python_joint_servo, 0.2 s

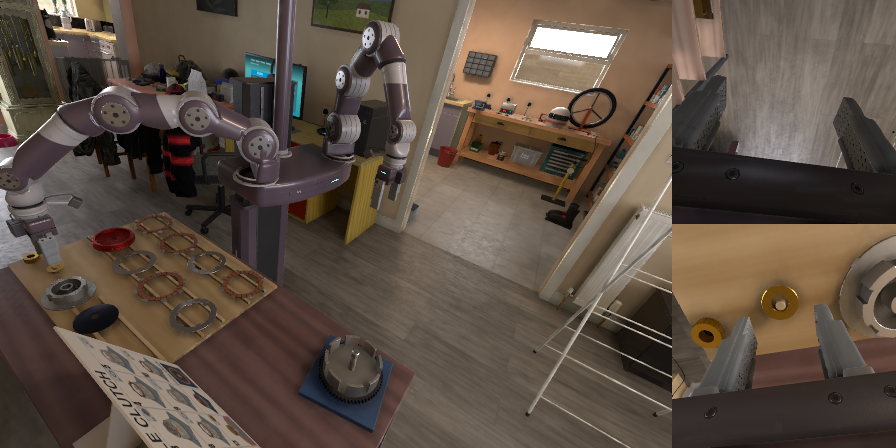R joints 118 66 12 54 0 48 -34, -189 -661 72, 0 0 -100, 99 11 0, 52. L joints -16 4 22 122 0 31 16, 331 107 239, 0 0 -100, 0 100 0, 94. Torso joints 787. Base. Camera 750 -718 665, -50 70 -51, 75 65 15
right.servo_j([2.058, 1.155, 0.215, 0.936, 0.004, 0.833, -0.601])
right.gripper.move(0.052)
left.servo_j([-0.286, 0.077, 0.382, 2.138, -0.001, 0.546, 0.287])
left.gripper.move(0.094)
torso.move(0.787)
base.move(0.000, 0.000, 0.000)

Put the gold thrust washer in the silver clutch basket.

right.servo_j([2.060, 1.169, 0.216, 0.929, 0.004, 0.826, -0.603])
